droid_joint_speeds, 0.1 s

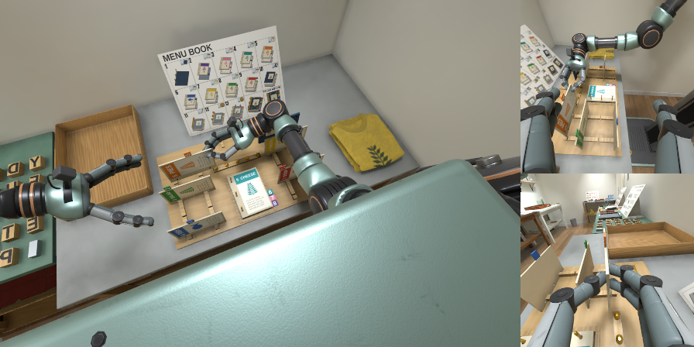R joints 19 0 66 70 -87 -3, 521 -19 153, 2 94 -35, 100 -3 -2, 0, tips 0 -7 145, 12 7 146, -12 7 146. L joints -2 38 122 96 -85 30, 381 145 316, 0 -87 -50, -100 0 0, 126, tips 0 75 145, 12 -74 147, -12 -74 147. Torso joints 836. Base. Camera 112 -22 777, 41 -17 -90, -37 -93 0

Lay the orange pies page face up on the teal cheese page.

[-0.61, 0.22, 0.94, 0.74, 0.27, 0.88, 1.00, 0.000, 0.000, 0.000, 0.000, 0.000, 0.000, 0.000, 0.000, 0.000, 0.00, 0.01, 0.00, 0.01, 0.01, 0.00, 0.00, 0.000, 0.000, 0.000, 0.000, 0.000, 0.000, 0.000, 0.000, 0.000, 0.000, 0.000, 0.000, 0.00]
